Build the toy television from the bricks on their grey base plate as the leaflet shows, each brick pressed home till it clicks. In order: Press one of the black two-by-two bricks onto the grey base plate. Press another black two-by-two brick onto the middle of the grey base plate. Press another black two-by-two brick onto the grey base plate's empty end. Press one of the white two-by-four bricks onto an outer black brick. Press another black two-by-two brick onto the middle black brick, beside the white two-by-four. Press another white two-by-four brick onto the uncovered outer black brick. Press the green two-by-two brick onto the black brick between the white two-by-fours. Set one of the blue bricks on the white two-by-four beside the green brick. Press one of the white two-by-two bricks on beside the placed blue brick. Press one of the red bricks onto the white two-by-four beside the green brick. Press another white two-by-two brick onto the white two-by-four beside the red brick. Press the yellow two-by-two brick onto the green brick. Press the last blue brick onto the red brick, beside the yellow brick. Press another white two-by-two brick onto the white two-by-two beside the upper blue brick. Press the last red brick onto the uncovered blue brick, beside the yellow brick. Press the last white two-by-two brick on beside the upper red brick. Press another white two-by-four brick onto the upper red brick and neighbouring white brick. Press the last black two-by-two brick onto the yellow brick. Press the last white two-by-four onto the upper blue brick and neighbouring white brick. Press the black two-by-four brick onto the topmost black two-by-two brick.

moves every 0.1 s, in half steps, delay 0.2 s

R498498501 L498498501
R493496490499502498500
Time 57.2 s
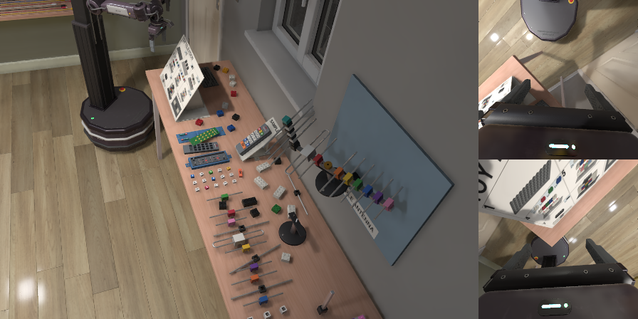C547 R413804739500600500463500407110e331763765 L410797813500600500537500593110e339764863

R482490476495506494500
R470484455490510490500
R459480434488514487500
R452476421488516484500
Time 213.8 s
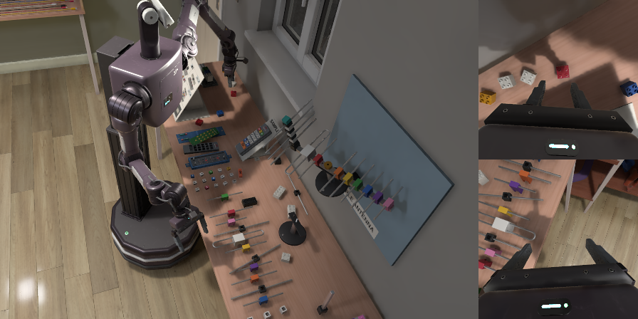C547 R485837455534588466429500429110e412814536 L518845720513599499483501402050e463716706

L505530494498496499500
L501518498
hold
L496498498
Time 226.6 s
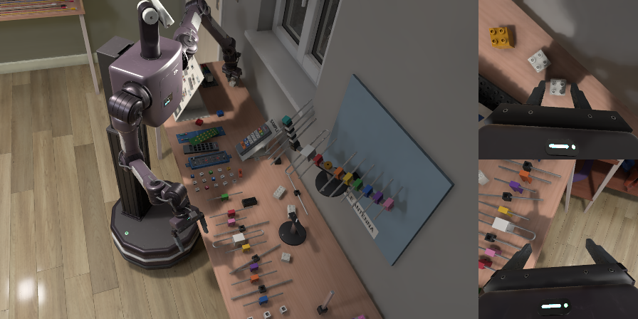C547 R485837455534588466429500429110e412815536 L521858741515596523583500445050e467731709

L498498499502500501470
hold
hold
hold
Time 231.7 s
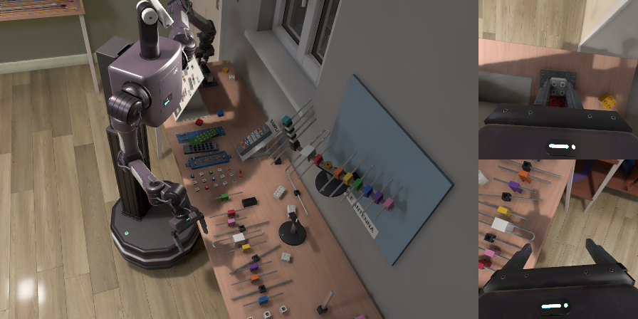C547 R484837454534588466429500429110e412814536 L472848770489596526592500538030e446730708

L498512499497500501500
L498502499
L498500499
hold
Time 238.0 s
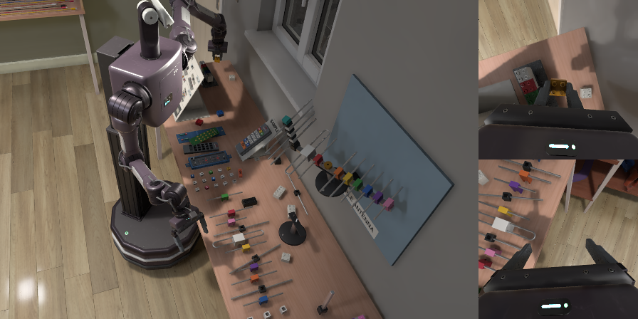C547 R485837455534588466429500429110e412815536 L493834765500596528600500500030e449722707

L451484469498464499500
L456490471498464499500
L463500477500468500500
L476516486500482500500
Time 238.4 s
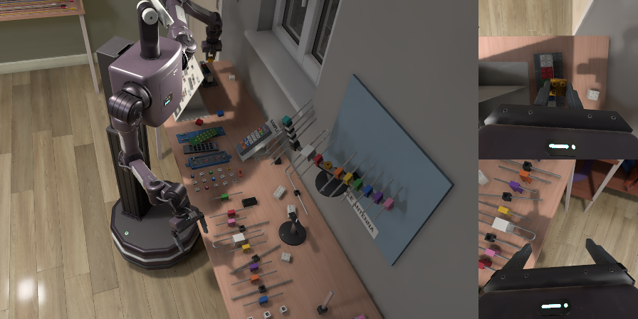C547 R485837455534588466429500429110e412815536 L483831758493596527596499528030e440719705

L488526492
L495518497
hold
hold
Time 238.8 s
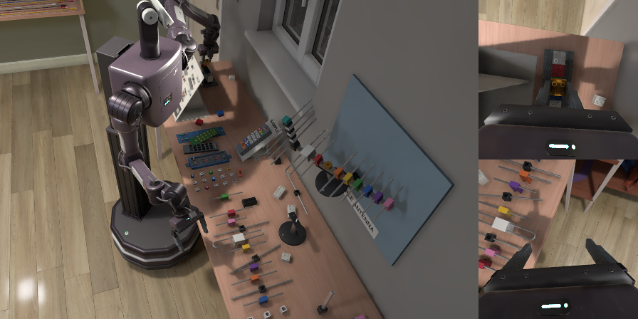C547 R485837455534588466429500429110e412815536 L479835756490596525592500539030e438720705

hold
L496512498
L496526498502500501500
L501528498e510518507
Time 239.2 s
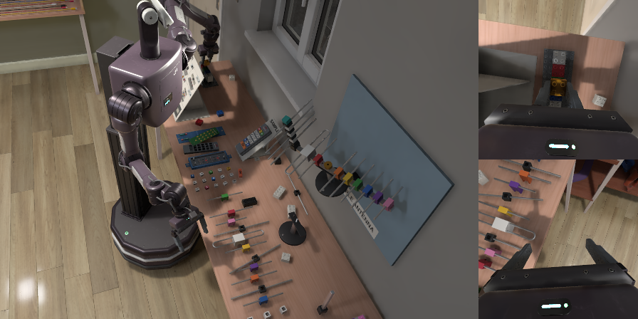C547 R485837454534588466429500429110e412815536 L478835755490596526592499539030e438720705

L498522499e506516505
L496516498e504514504
L498508499
L498502499
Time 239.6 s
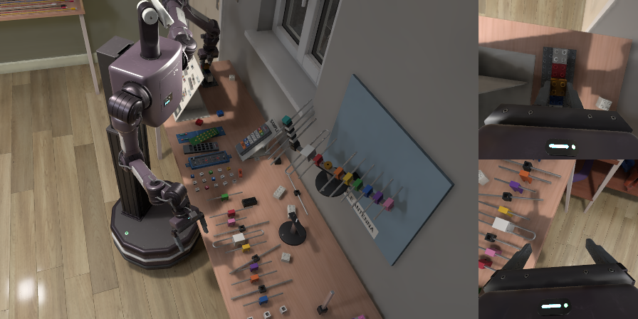C547 R485837455534588466429500429110e412815536 L478841755489596526592500539030e440724706

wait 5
L498498499
hold
hold
L496498498
hold
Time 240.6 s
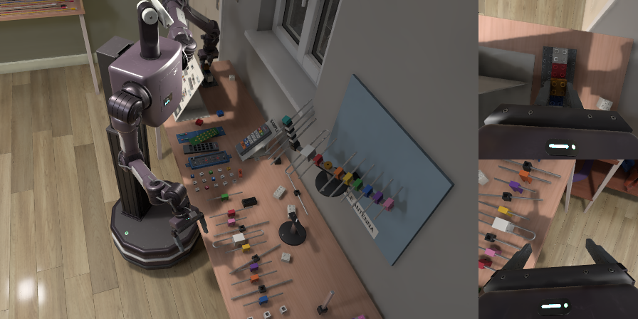C547 R485837455534588466429500429110e412815536 L478842755489596526592500539030e440724706

L496502500
L497508501
L500514500
L497520501
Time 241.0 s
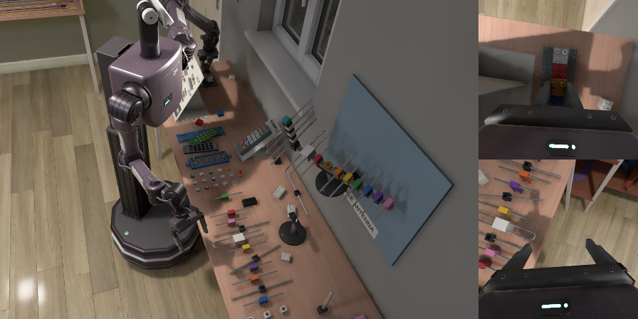C547 R485837454534588466429500429110e412815536 L478842755489596526592500539030e440725706

L497522501
hold
hold
L498512499
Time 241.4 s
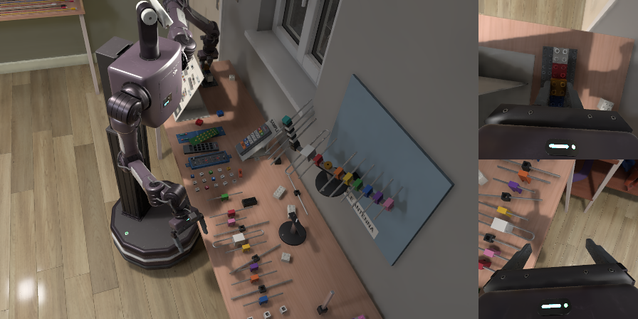C547 R484837454534588466429501429110e412814536 L478843755489596527592499539030e441725707

L498502499
L498500499
hold
hold
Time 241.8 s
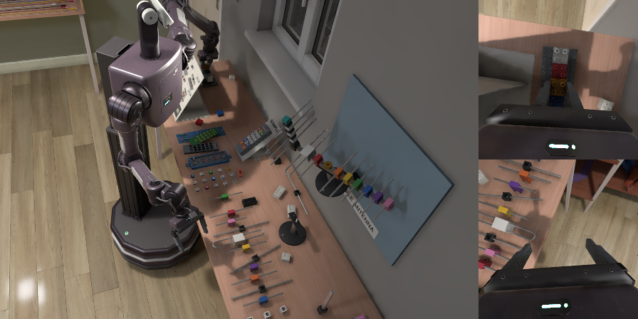C547 R485837455534588466429500429110e412815536 L478843756489596526592500539030e441725706

L499498497500500500520
hold
hold
hold
hold
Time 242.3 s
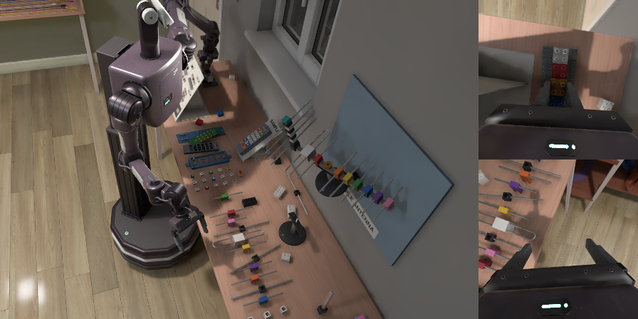C547 R485837455534588466429500429110e412815536 L478843755489596526592500539037e441725706

hold
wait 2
L498480499
L498460495
L505450473496500498500
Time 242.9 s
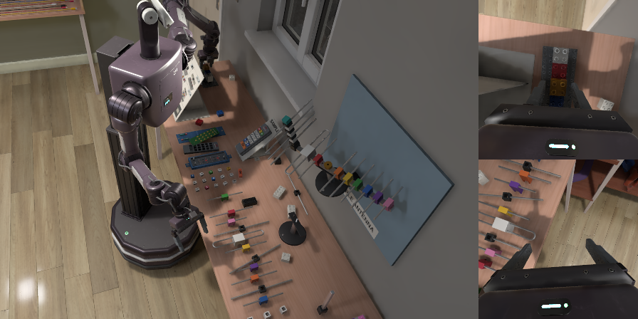C547 R485837455534588466429500429110e412815536 L478842755489596526592500539050e441725706

L514452445495500497500
L520478420493498496500e479492492
L525504405491498496500e487508498
L531516399491498496500e495512502
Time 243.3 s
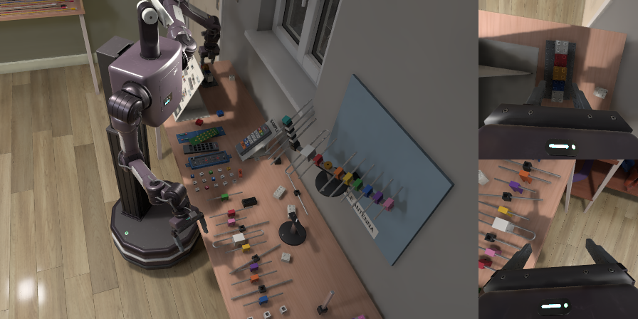C547 R484837455534588466429500429110e412815536 L481833747491597524592499539050e437719704

L529518398490498497500e504512504
L530516396490500497500e508514506
L529514398491500496500e510516507
L529516398491498496500e515518510
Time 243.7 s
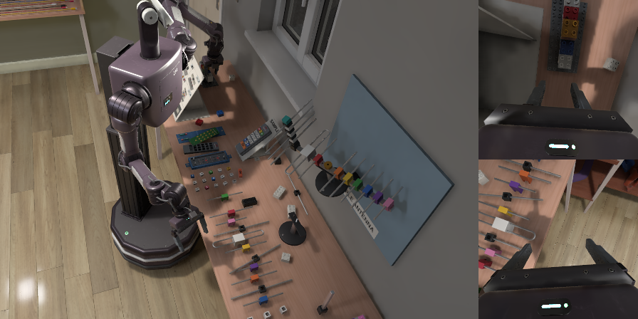C547 R485837455534588466429500429110e412815536 L488836725493598517592500540050e435721704

L527516397490498497500e525520513
L527516397490498497500e531522514
L529516398489498495500e537524512
L529516398489500495500e541526512
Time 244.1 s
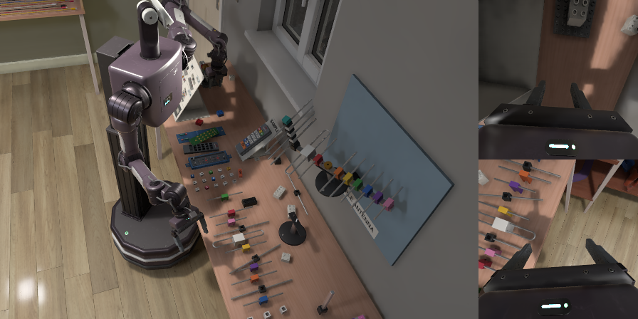C547 R485837455534588466429500429110e412814536 L494840702496599510591500541050e439725706

L528516400491500496500
L524522407491498496500
L520530420492498498500
L513532453
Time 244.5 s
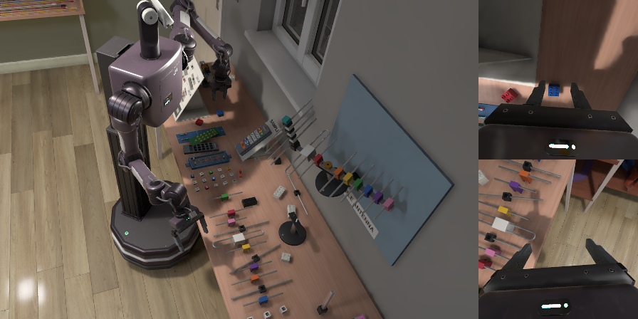C547 R485837455534588466429500429110e412815536 L501844679499600503591500542050e449731709

L505532482498500499500
L497520496
hold
hold
